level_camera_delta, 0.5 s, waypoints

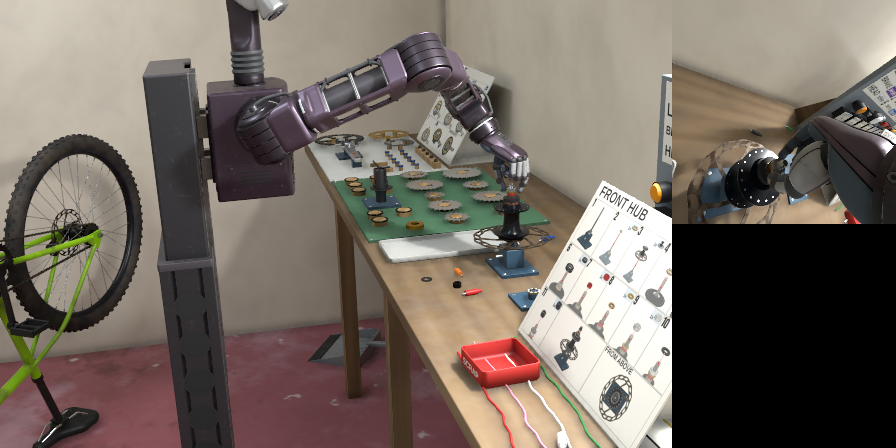R 334 494 1731, 0 100 0, 87 -1 -49, 11, tips 13 22 104, 13 56 105, 6 37 62, -8 33 55, -18 33 50. Base. Camera 673, -2 30 95, 100 6 0

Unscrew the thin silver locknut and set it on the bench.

R500500499500501500489t502514497i502484495m500500499r500501499l501500499 B500500500
